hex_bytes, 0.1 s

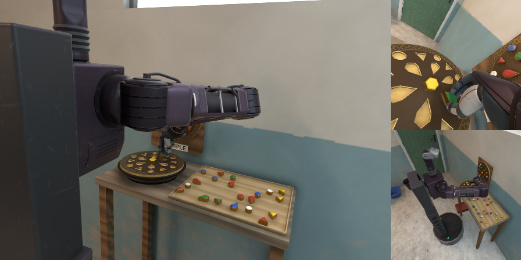R -99 352 927, 0 100 0, -61 0 80, 17, tips 13 25 104, 20 53 105, 5 54 105, -9 35 47, -18 35 43. Base. Camera 422, 2 25 97, 100 -7 0

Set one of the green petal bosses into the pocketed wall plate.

7FF7FE8208028027E6FA1800800800800800800800800800800800800800800800800800800
